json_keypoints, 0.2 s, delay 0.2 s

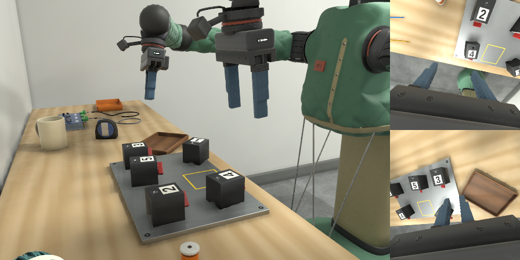R 855 65 978, 19 21 -96, -4 -97 -23, 20. L 793 481 1020, -10 0 -100, 0 -100 0, 74. Camera 1074 946 1130, -36 -89 -27, -93 38 -2
{"right": {"points": [832.0, 39.0, 1093.3, 855.4, 84.1, 982.8, 853.7, 45.4, 973.8]}, "left": {"points": [804.4, 481.1, 1139.1, 792.6, 433.8, 1019.8, 792.4, 527.8, 1019.6]}}

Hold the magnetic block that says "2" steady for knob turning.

{"right": {"points": [819.1, 127.3, 1052.3, 855.6, 186.1, 952.3, 853.7, 149.1, 937.7]}, "left": {"points": [858.4, 463.2, 1105.1, 840.8, 416.7, 986.2, 840.8, 510.7, 986.6]}}
